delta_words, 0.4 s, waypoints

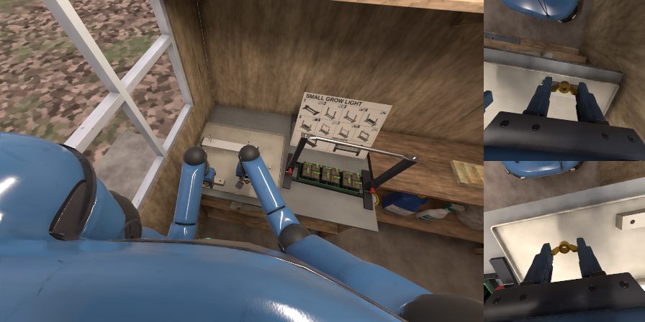R 26 784 361, 0 100 0, -97 0 23, 41. L -158 749 330, 0 100 0, -98 0 22, 41. Base. Camera 883, 0 86 51, 100 0 0

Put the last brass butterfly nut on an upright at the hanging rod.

R right 5 up 62 near 1 close 10 L right 6 up 64 away 3 tipaway 0 close 10
